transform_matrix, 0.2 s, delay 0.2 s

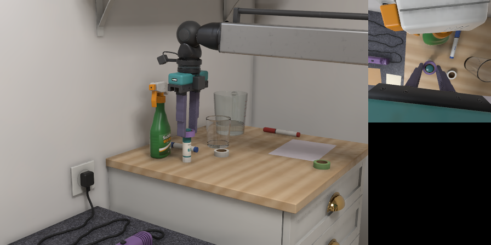R 931 146 93, 3 0 -100, 0 -100 0, 44. Camera 168 1203 408, 58 -79 -22, -81 -59 0
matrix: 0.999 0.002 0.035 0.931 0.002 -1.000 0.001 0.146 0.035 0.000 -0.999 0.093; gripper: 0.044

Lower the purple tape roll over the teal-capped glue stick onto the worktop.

matrix: 0.999 0.002 0.035 0.931 0.002 -1.000 0.001 0.146 0.035 -0.001 -0.999 0.034; gripper: 0.036
